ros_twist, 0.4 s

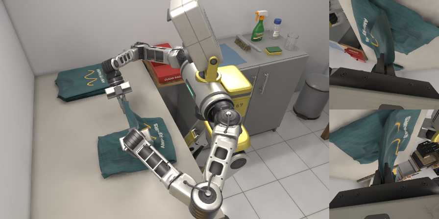R 376 -89 956, -16 63 -76, -98 -4 17, 5. L 359 78 947, -9 -67 -73, 99 4 -16, 3. Base. Camera 420 778 1748, -18 -71 -68, -97 25 -1

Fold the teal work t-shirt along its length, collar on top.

right_twist: {linear: {x: 0.005, y: 0.001, z: -0.001}, angular: {x: 0.01, y: 0.02, z: 0.00}}
right_gripper: {position: 0.006}
left_twist: {linear: {x: 0.004, y: -0.001, z: -0.001}, angular: {x: -0.01, y: 0.03, z: 0.00}}
left_gripper: {position: 0.000}
cmd_vel: {linear: {x: 0.000, y: 0.000}, angular: {z: 0.000}}
